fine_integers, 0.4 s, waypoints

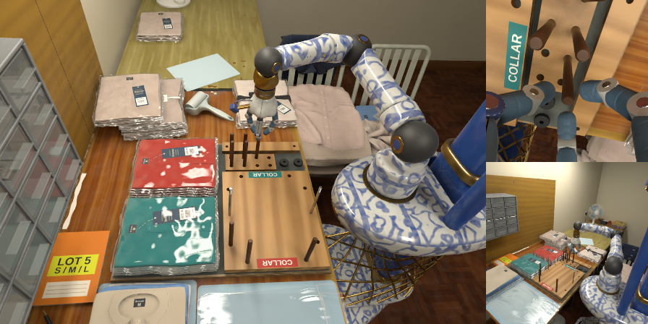R 433 -195 154, 0 0 -100, -31 -95 0, 26, tips 0 -21 147, 19 10 147, -18 10 147. Base. Camera 609 549 856, -12 -66 -74, -99 11 5
43255,-19483,15366,-31004,4950,37,2559,0,-2051,14655,1860,1043,14662,-1790,1009,14693,0,0,0

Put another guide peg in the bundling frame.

43339,-19567,13701,-30965,4942,-67,1031,0,-1250,14652,1229,720,14661,-992,537,14693,4,-1,0
